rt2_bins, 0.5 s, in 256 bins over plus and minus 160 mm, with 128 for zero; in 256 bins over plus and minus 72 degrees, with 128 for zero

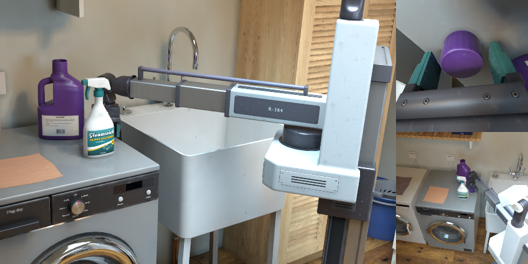R 752 -10 33, 0 0 -100, 87 50 0, 74. Base. Camera -58 1784 723, 24 -92 -32, -96 -27 5

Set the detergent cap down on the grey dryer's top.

0 128 128 168 128 128 128 54 128 128 128
